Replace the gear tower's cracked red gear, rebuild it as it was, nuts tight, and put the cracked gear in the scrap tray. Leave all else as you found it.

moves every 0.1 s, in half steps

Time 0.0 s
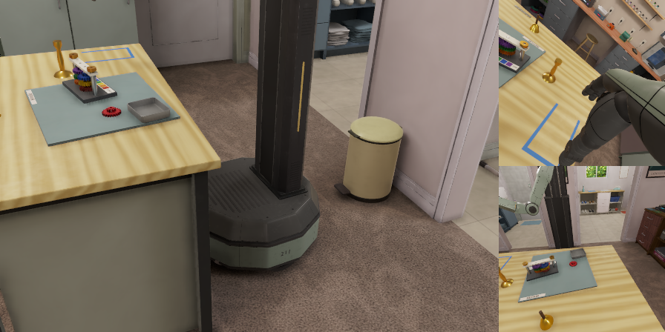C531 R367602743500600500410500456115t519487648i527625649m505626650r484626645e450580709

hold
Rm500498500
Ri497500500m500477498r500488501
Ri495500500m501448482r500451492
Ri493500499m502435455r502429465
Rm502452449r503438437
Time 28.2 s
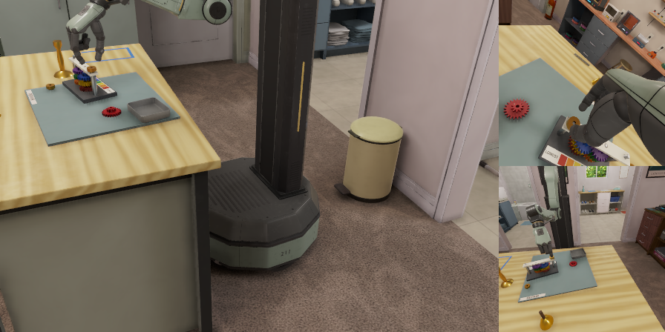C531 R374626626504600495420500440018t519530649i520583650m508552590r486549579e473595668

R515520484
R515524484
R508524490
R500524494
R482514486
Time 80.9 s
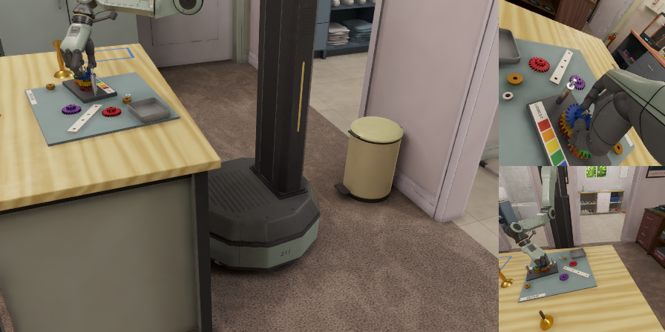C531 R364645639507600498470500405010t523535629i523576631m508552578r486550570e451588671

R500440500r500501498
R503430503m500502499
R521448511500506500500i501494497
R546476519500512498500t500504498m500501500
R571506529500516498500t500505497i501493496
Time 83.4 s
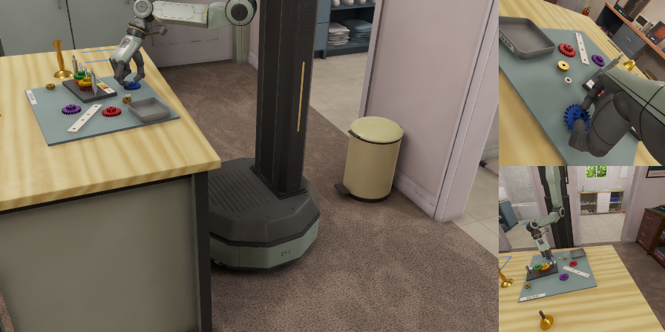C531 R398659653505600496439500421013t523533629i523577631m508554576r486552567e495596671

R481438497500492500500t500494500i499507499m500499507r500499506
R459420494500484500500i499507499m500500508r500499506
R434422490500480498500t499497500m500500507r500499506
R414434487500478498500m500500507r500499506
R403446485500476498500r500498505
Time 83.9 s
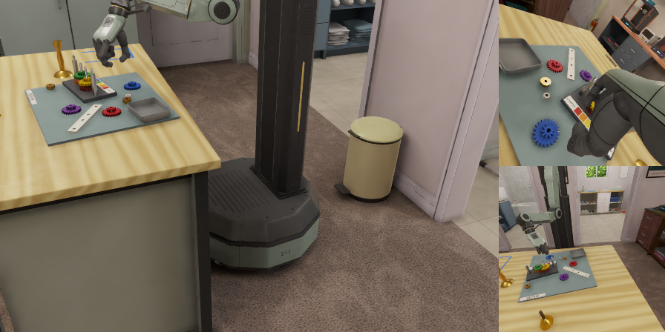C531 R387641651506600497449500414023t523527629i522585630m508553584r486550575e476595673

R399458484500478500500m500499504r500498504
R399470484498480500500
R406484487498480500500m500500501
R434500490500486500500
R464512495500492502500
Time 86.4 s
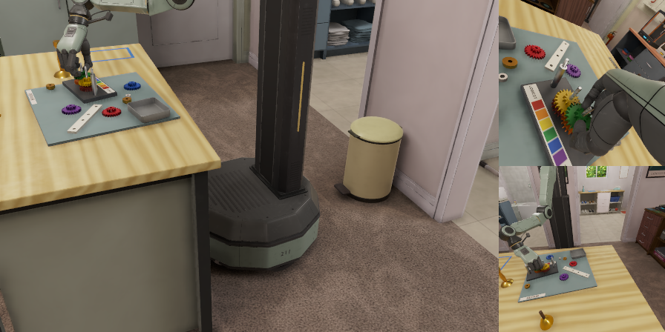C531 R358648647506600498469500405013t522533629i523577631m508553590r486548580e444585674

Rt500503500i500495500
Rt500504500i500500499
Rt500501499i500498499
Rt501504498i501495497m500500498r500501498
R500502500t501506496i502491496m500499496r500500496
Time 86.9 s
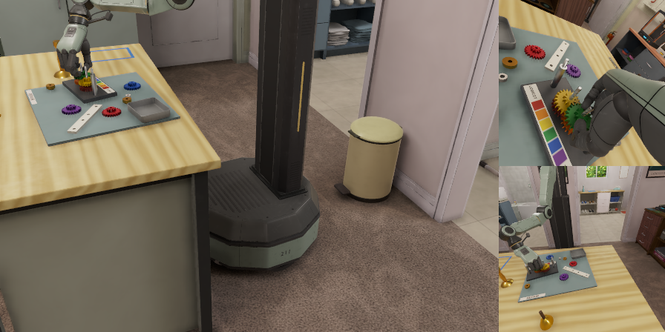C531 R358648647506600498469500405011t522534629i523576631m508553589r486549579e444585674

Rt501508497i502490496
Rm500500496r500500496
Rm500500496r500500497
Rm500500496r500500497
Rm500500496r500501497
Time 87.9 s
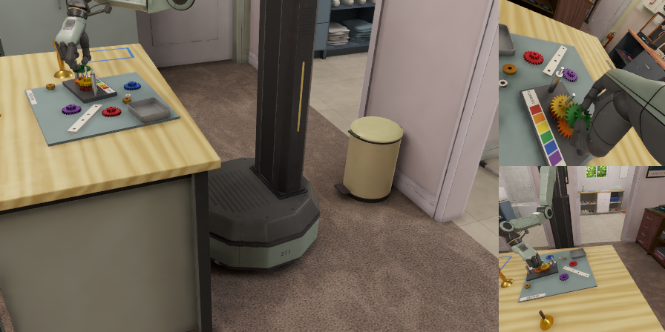C531 R358642647506600498469500405011t522535629i524576631m508552578r486550569e445585674

R500438500
R491448496500506498500m500501499r500501499
R474466486500516498500
R455490476500524500500
R442514467500530500500
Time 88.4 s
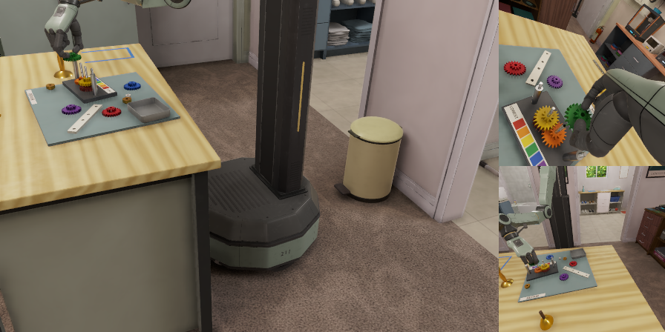C531 R351632643507600497456501410011t522534629i524576631m508554576r486551567e442583673

R438530466500534500500
R438538468499536502500
R443546471499536502500
R448554472500536502500
R455562476501534504500
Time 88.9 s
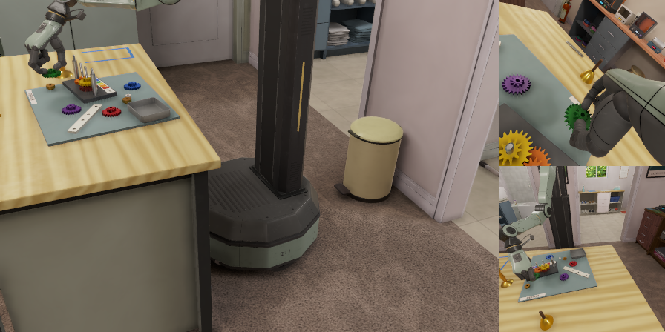C531 R336642635507600495432501427011t522534629i524576631m508554576r486551567e435579668

R462566479501534504500
R474564486501532504500
R488554493501526504500
R498542499500516502500
R500530500
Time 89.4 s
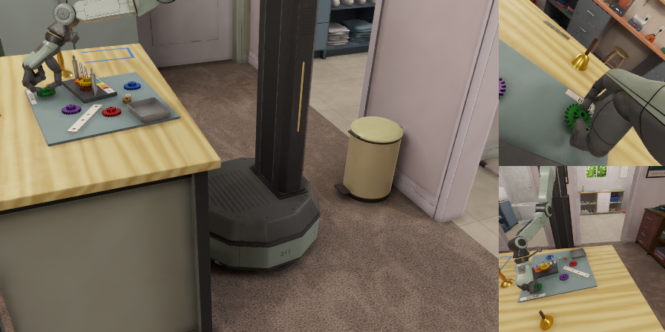C531 R330659632505600494415501447011t522534629i524576631m508554576r486551567e432577665

R500518500
R500508500500500502500
hold
hold
Rt500506497i501492496
Rt500502499i500497499
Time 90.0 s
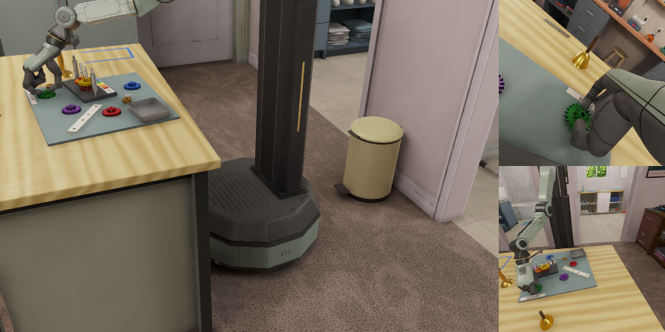C531 R330660632504600494415500447011t522534629i524576631m508554576r486551567e432577665

Rt500499500i500501500
R500496500
R500480500t500498500i500501500
R502462500500498500500t500498500i500503500m500499502r500499502
R511446501500486500500t500495500i499506500m500499507r500498506
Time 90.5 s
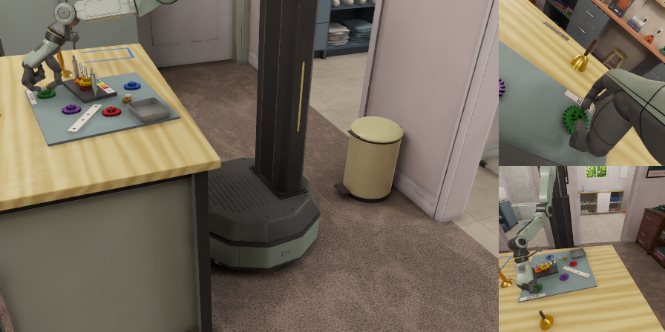C531 R330656632504600494416500446014t522533629i524578631m508554576r486551568e434578665

R522434505500474500500t500493500i499508499m500498509r500499506
R537434507500466500500t500496500m500499509r500499507
R550442510500464498500m500500507r500499506
R559450514500464498500r500499505
R566456514500464498500r500499503
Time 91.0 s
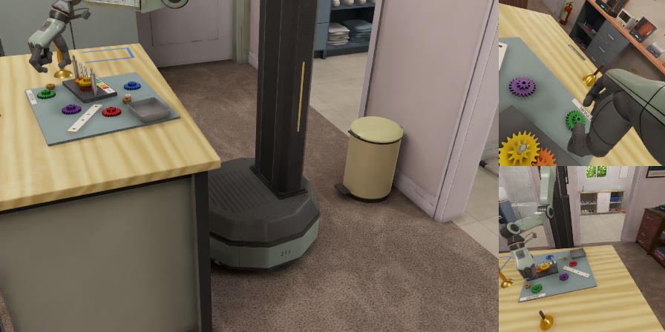C531 R341639634504600496435500424022t522527629i523585630m508552588r486549578e440582668

R571464513500464498500m500500501r500500502
R574472514499464496500
R574484514499466496500
R567494514500468498500
R546506509500476498500
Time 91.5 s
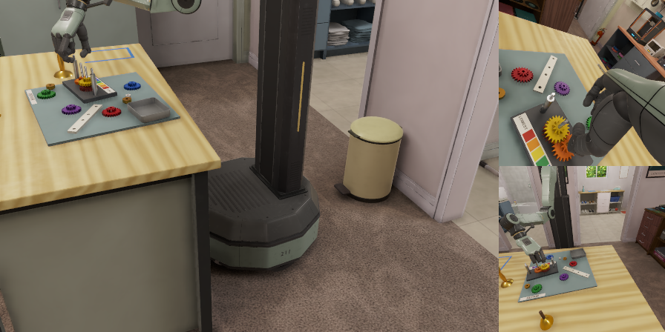C531 R361633638505600497463499407022t522527629i523585630m508552589r486549580e450587671

R524514504501484498500
R509512502
R500504500500498498500
hold
hold
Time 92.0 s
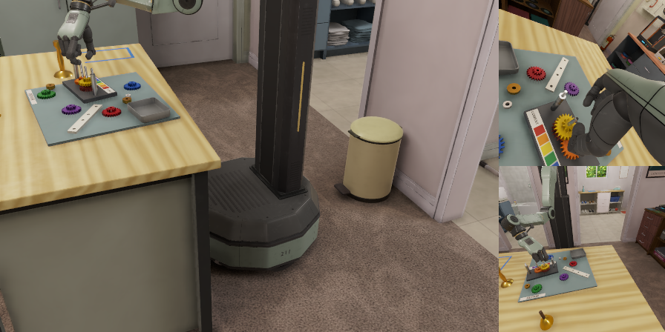C531 R364635639506600498470500405022t522527629i523585630m508552589r486549580e450587671

R500518500
R500540500
R500558500
R500564500
R500554500500500500500
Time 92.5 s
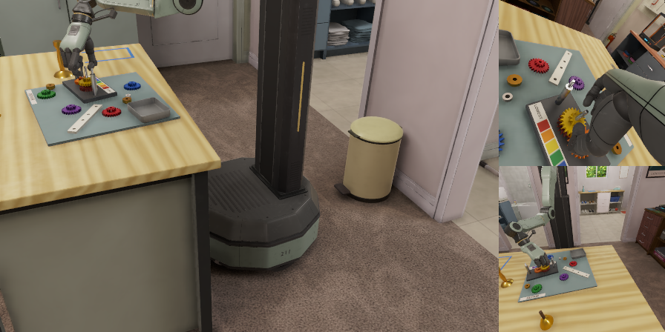C531 R364646639507600498470500405022t522527629i523585630m508552589r486549580e450588671

R500534500
R500514500
hold
R502500500
hold
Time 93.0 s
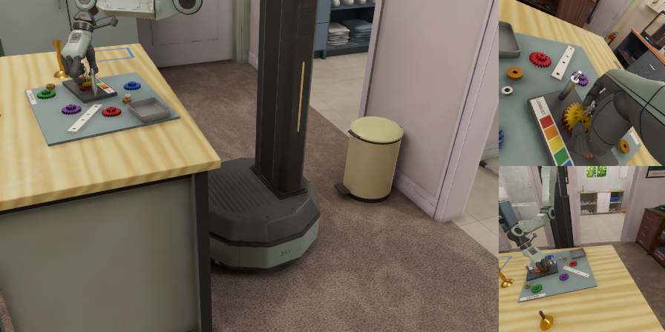C531 R364651639507600498469500405022t522527629i523585630m508552589r486549580e450587671

Rt500502500i500498500
Rt500505500i500495500
hold
R500500500i501495500
Ri501495500
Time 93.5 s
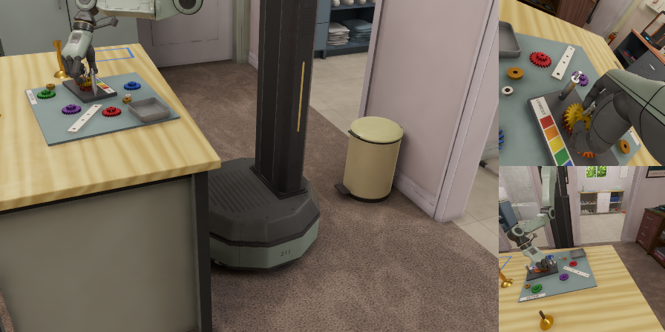C531 R364651639507600498469500405015t522532629i523580630m508552589r486549580e450587671

Rt500501499i501495500
Rt500502499i500495500
Rt500503500i500495500
Rt500504500i499500500
Rt500501500i500498499
Rt500504498i501495497m500500497r500500497
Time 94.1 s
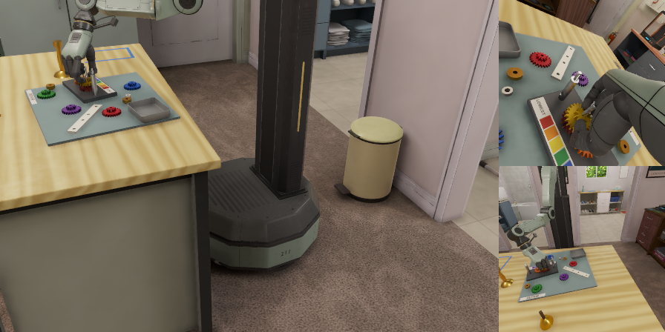C531 R364651639507600498470500405011t522534629i523577631m508552589r486549580e450587671

Rt501507497i502491496m500500496r500500496
Ri502491496
Rt501509497i502490496m500500496r500500497
Rm500500496r500500497
Rm500500496r500500497
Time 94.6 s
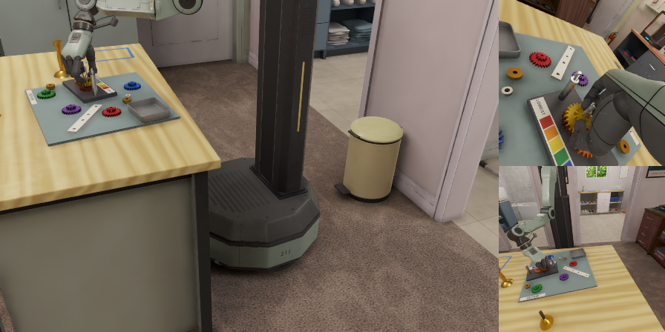C531 R364651639507600498469500405011t522534629i524576631m508552583r486549574e450587671

Rm500500496r500501497
R500500500m500500496r500501497
R500488500
R500474500t501509496m500501497r500501497
R500454500
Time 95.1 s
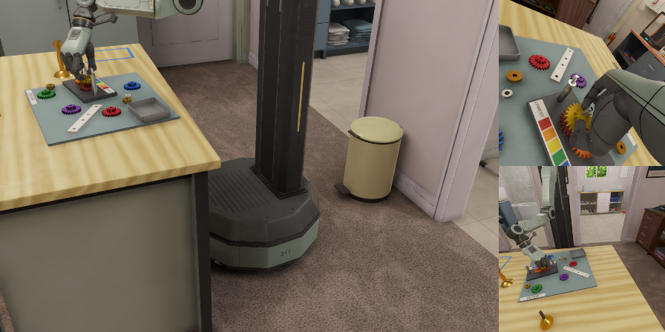C531 R364647639507600498469500405011t522534629i524576631m508553577r486550570e450588671

R500436500
R500430500m500501499r500501498
R500434498
R488454485
R471480468500502498500
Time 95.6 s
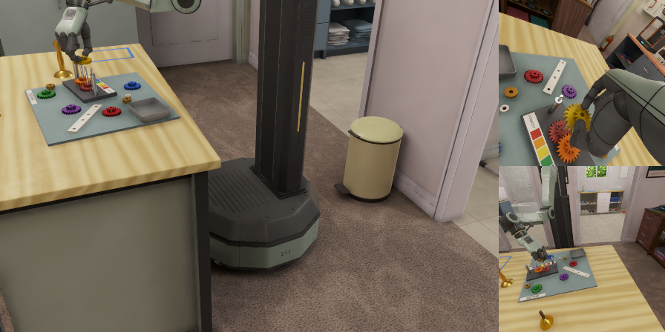C531 R362631636506600498469500405012t522534629i524576631m508554576r486551567e449587671

R457510451500504498500
R448534441500506500500
R447552439500506502500
R451564444500506502500
R462570456500506502500
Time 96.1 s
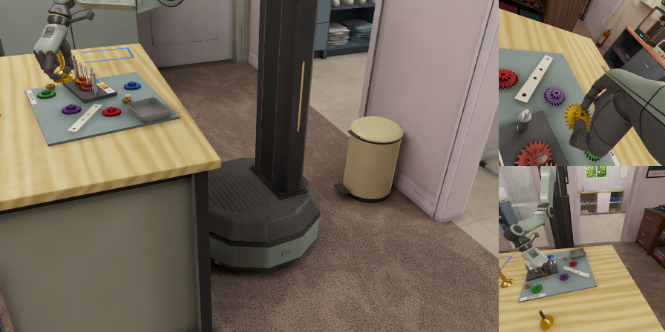C531 R349644621508600498465501406012t522534629i524576631m508554576r486551567e436580665

R471572466499506502500
R480566478499506502500
R489558488
R497544497
R500528500
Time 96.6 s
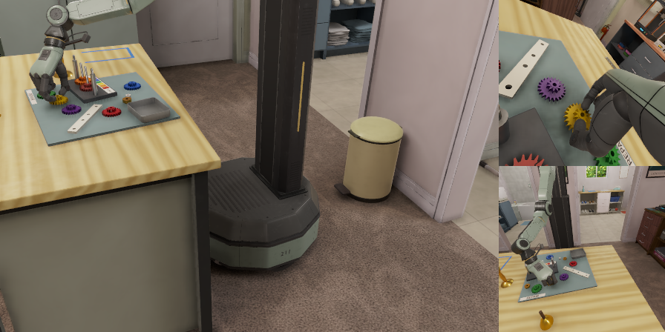C531 R345659617508600497462501408012t522534629i524576631m508554576r486551567e428573661

R500514502500502502500
R500506502
R500502500
hold
Rt501508496i501491496
Rt500504498i500496498
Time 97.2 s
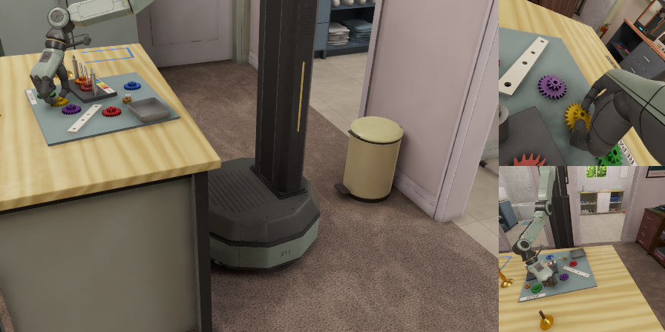C531 R345660617507600498461501408012t523534629i524576631m508554576r486551567e427573661

Rt500499500i501500500
R500500500i500501500
R500498500
R500486500t500498500i500502500
R500468500t500497500i500504500m500499503r500499503
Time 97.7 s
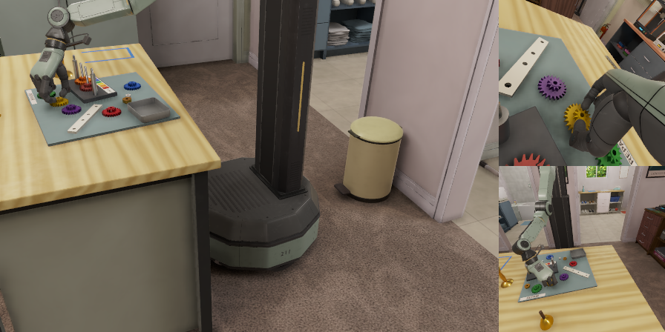C531 R345659617507600498461501408013t523533629i524577631m508554576r486551567e428574661

R504446507t500494500i499507500m500498508r500499506
R507430521500496500500t500494500i499507500m500498509r500499506
R516426539500494500500t500497500m500499508r500499507
R524430556500494498500i499502499m500500506r500499506
R530440569500494498500r500499505
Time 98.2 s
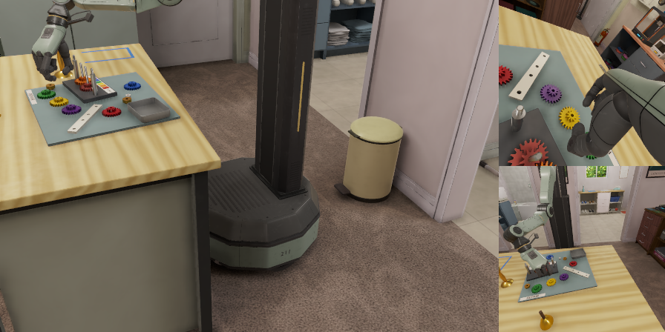C531 R348641625506600498464500407022t522527629i523585631m508552587r486549576e436580666

R532452577500494498500r500499503
R535466580500494498500
R534480578500494498500
R526498562501496498500m500500501
R516512537501496498500
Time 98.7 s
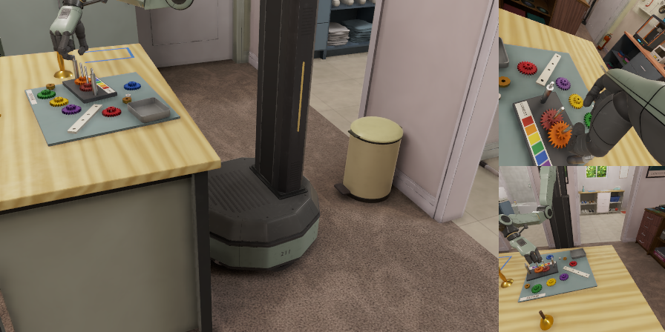C531 R357633645506600498468499405022t522527629i522585630m508552589r486548579e444584673

R506514517
hold
hold
hold
R500502500
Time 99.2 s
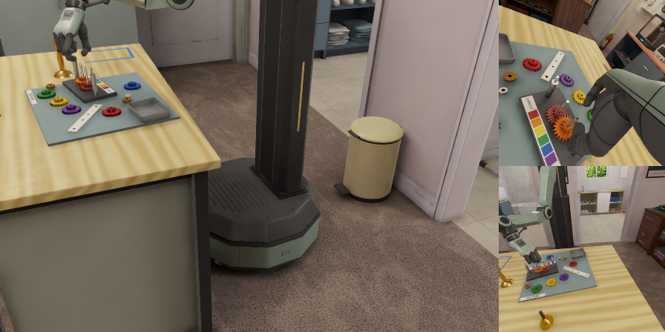C531 R358635647507600498470500405022t522527629i522585630m508552590r486548579e444584674

R500512500
R500526498
R500544500
R500556500
R500560500
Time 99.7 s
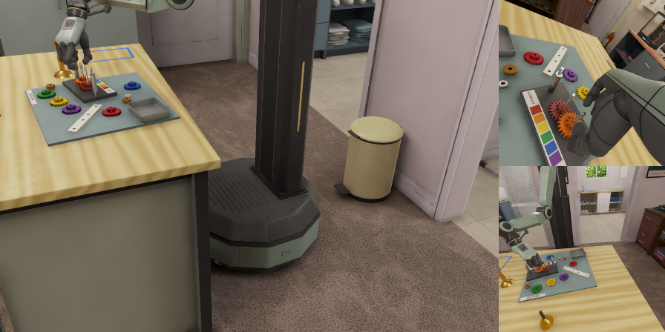C531 R358644647507600498470500405022t522527629i522585630m508552590r486548579e444584674

R500554500
R500538500
R500524500
R502512500
hold
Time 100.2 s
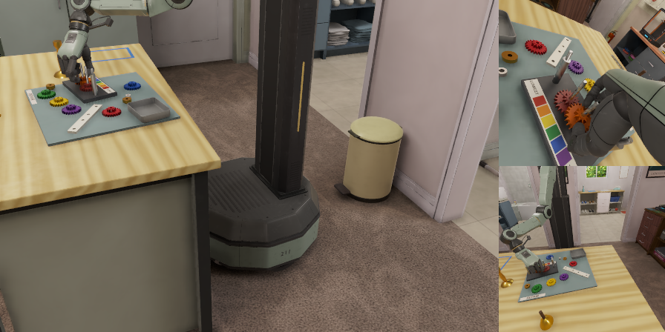C531 R358654647507600498470500405022t522527629i522585630m508552590r486548579e443584674

hold
hold
Rt500504500i501497500
Rt500505500i501495500
hold
Rt500503500i500495501
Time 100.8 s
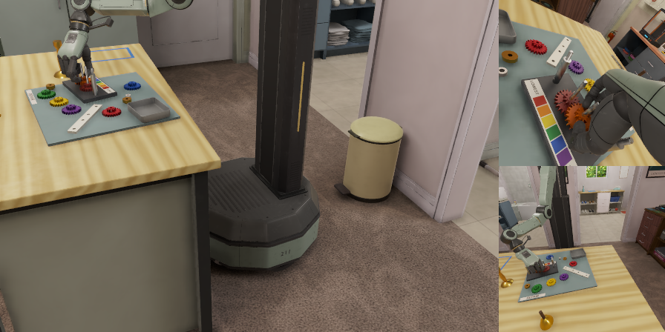C531 R358654647507600498470500405016t523532629i523581630m508552590r486548579e443584674

Ri500495501
Ri500495500
Rt500502500i501494500
Ri501497500
Rt500501499i500497499m500500499
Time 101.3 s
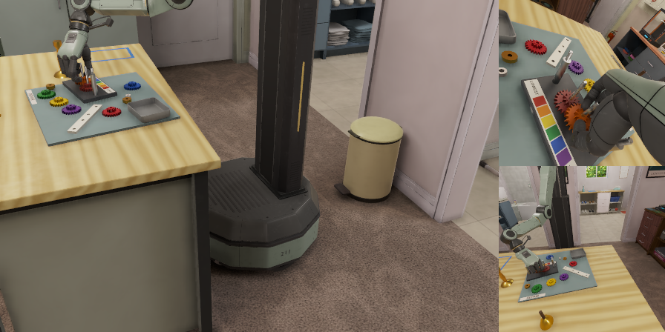C531 R358653647507600498470500405011t522533629i524576632m508552590r486548579e443584674

Rt500503498i500496497m500500496r500500497
Rt501505497i501494496r500500496
Rm500500496
Rt500507497i501491496m500500496r500500497
Rm500500496r500500497
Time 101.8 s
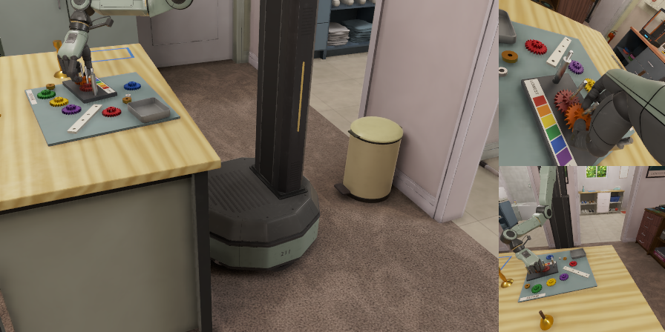C531 R358654647507600498470500405011t523534629i523576631m508552584r486548575e443584674

Rm500500496r500500497
Ri502491496m500500496r500501497
Rm500500496r500501497
R500492500i502490496m500500496r500501497
R500478500t500508497m500501497r500501497
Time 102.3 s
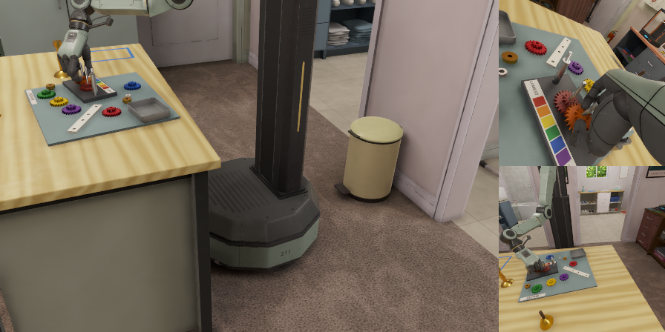C531 R358652647507600498470500405011t522534629i524576631m508552578r486550570e443584674

R500456500
R500436500m500502499r500501498
R500424500t501508496m500501499r500502499
R500424500t501509496i501490495
R510438506
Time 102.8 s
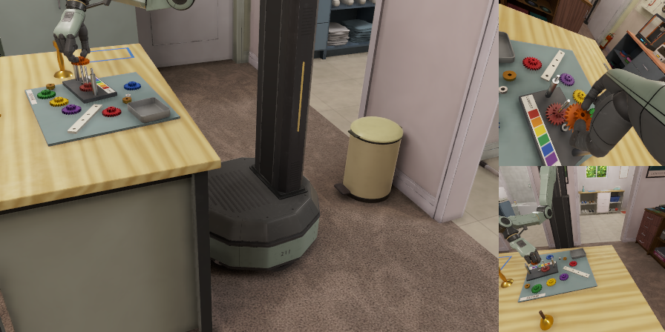C531 R358634647506600498469500405012t522534629i523576631m508554576r486552568e444585674

R525462518500502498500
R546494534500504498500
R566522547500504500500
R573542552500506500500
R570558550500506498500
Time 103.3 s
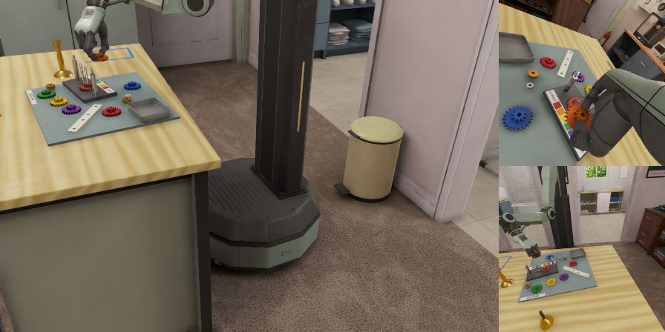C531 R371636657506600498466500406012t522534629i523576631m508554576r486552568e458590676

R561568544500506498500
R551578537501506498500
R537578526502504500500
R522566515502502500500
R508548506502502500500
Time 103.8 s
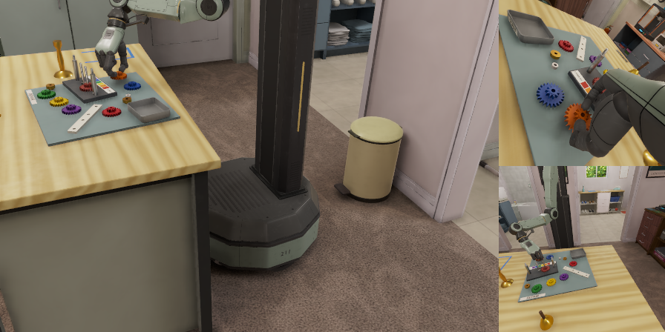C531 R384657665507600497461500408012t522534629i523576631m508554576r486552568e470594677

R502532501
R500518500
hold
R500500500
hold
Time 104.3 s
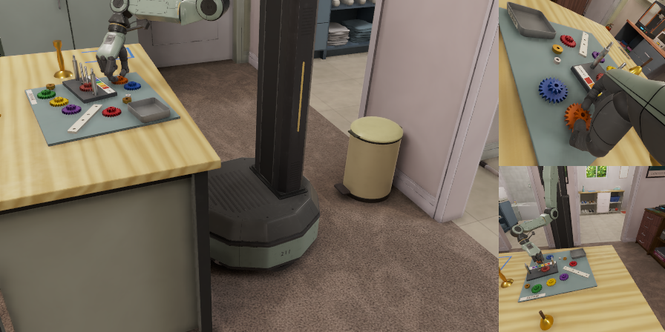C531 R384660666507600498461501408012t522534629i523576631m508554576r486552568e470594677

hold
Rt500505498i501495498
Rt499500500i500499500
R500498500t500499500i500501500
R500494500
R500480500t501498500i500502500
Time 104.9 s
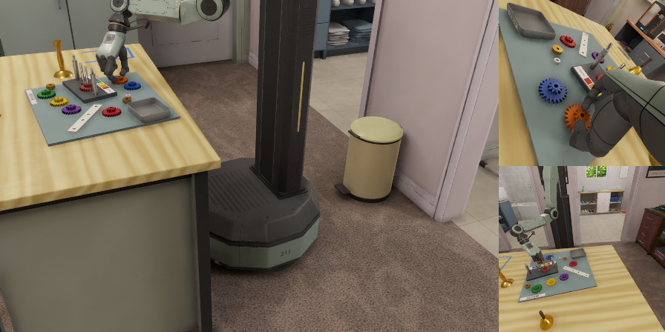C531 R384659666507600498461501408013t522533629i523577631m508554576r486552568e470594677

R500462498t500496500i499505500m500499505r500498504
R493440487500498500500t500493500i499508499m500498508r500499506
R481424476500496500500i499507499m500498509r500499506
R469424458500494500500t500498499m500500507r500499506
R457434445498494499500m500500506r500498505
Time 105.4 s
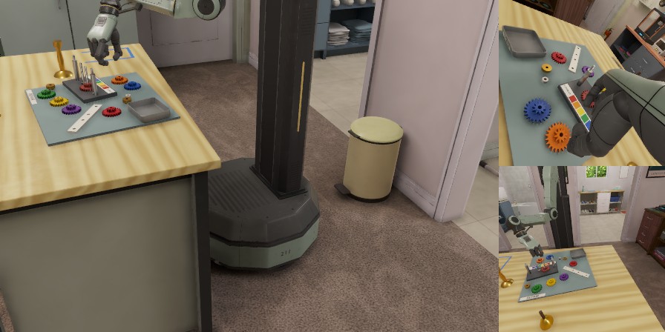C531 R379641659506600498464501407023t522527629i522585630m508552586r487550575e467593676

R450446434498494499500r500498505
R447458431500494500500
R447472431500496500500
R452484434498496500500
R468500454498496500500
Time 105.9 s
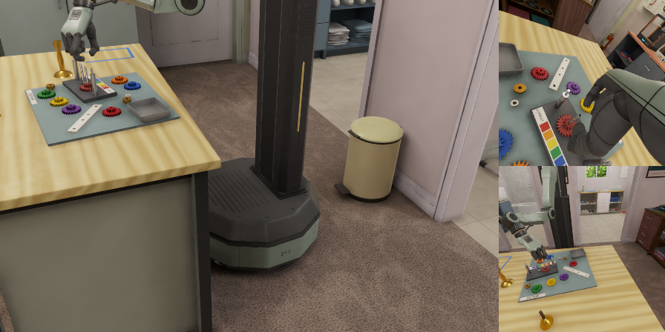C531 R365633640507600499469501405022t522528628i522585630m508552589r487548579e452588672

R482512478
R494512493m500500501
hold
hold
R500500500
